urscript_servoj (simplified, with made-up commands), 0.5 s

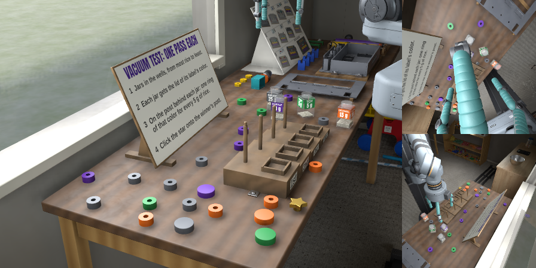R joints 7 2 22 89 -23 82 -32, 581 -82 300, 0 0 -100, -3 -100 0, 128. Torso joints 775. Base. Camera -234 1090 590, 63 -65 -42, -73 -68 -4
servoj([0.1290, 0.0392, 0.3888, 1.5472, -0.4088, 1.4284, -0.5507])
rq_move(0)
set_torso([0.775])
set_base([0.000, 0.000, 0.0000])

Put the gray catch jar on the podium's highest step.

servoj([0.0212, 0.1106, 0.4915, 1.8872, -0.2305, 0.8862, -0.1473])
